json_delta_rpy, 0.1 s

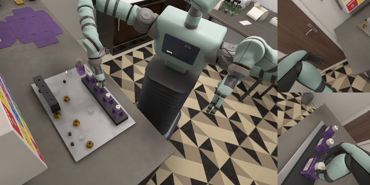R 444 -272 90, 1 -19 -98, 53 84 -15, 14, tips 12 26 104, 20 52 105, 5 52 105. L 413 227 311, 0 0 -100, -100 0 0, 81, tips 13 10 103, 18 -89 104, 3 -90 105. Base. Camera 905 119 784, -60 -22 -77, -49 86 14

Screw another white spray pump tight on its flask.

{"right": {"rotation": {"roll": -0.1, "pitch": -0.2, "yaw": -11.8}, "grip": 0.00}}
